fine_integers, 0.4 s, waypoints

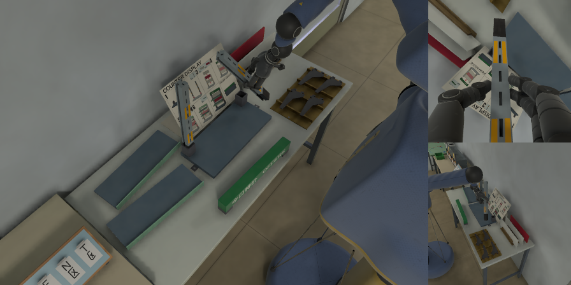R 721 -210 285, 48 2 -88, -56 78 -29, 29, tips 0 -25 176, 15 25 178, -15 26 178. Base. Camera 87 741 1399, 38 -43 -81, -76 -65 -1
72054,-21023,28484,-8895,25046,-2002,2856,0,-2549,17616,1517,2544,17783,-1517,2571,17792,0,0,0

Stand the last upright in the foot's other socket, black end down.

76449,-24272,32386,-4244,22832,-772,1358,0,-149,16608,1517,628,17166,-1517,750,17154,-1,1,1
